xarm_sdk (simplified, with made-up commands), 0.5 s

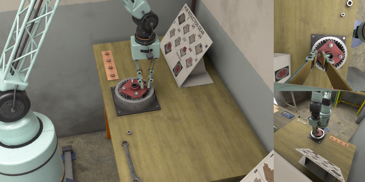R 199 -575 897, 0 0 -100, 8 100 0, 17. Camera -1043 -289 1938, 74 -15 -65, -21 -98 -1
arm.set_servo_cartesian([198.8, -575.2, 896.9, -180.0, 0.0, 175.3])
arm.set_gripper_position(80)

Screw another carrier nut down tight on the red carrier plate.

arm.set_servo_cartesian([196.5, -578.9, 896.0, -179.9, 0.0, 201.4])
arm.set_gripper_position(152)
